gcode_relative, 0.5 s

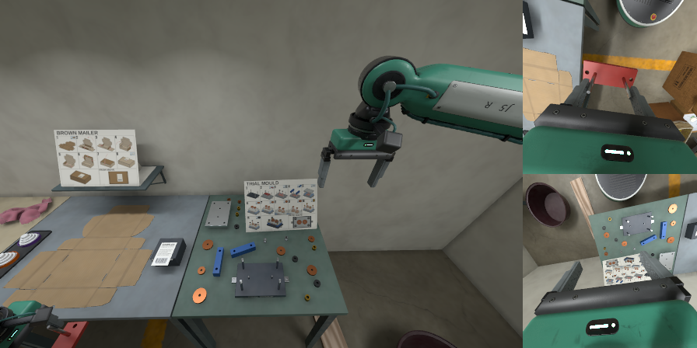R 458 -203 624, 0 0 -100, 0 100 0, 110. L 235 520 307, 0 0 -100, -100 -4 0, 76. Base. Camera 140 1 878, 81 -1 -59, -1 -100 0

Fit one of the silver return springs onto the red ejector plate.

T1 G91 G1 X0.1 Y0.0 Z-20.5
T2 G91 G1 X-0.4 Y-0.3 Z-20.8 A0.0 B0.0 C0.0 S65.8
M100 (base) 0.1 0.0 0.0
